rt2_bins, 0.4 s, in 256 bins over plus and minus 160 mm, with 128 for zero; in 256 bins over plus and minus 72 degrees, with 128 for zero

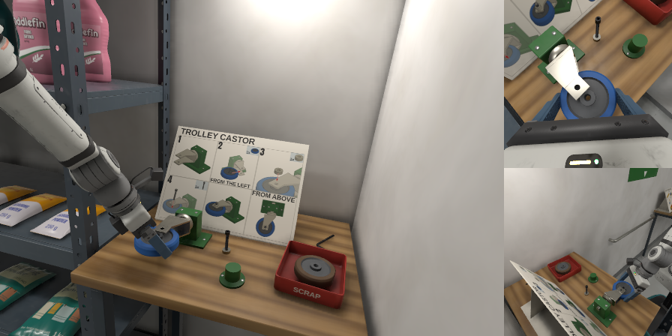R 529 14 67, 50 -16 -85, -31 -95 0, 98. Base. Camera 148 -485 469, 79 53 -32, 58 -81 10

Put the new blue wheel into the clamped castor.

0 142 134 128 128 128 128 50 128 128 128
